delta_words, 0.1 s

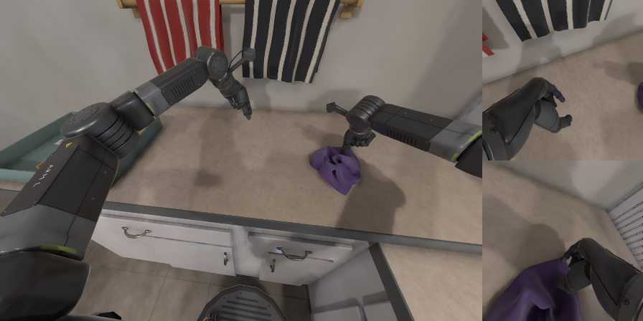R 417 414 493, 0 100 0, 78 0 63, 21, tips 15 22 124, 15 71 125, 6 44 74, -10 40 66, -21 40 59. L 28 292 554, 41 89 -19, -15 -14 -98, 19, tips 15 -23 124, 15 -70 125, 7 -44 75, -10 -40 66, -21 -39 60. Base. Head 8 42. Camera 428, 0 69 72, 100 1 0

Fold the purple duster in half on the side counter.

R down 4 near 1 tipaway 0 close 18t502516497i503485497m500500497r500501498l500500498 L right 0 open 1t501500500i500500500m500500500r500500499l500500500 B500500500
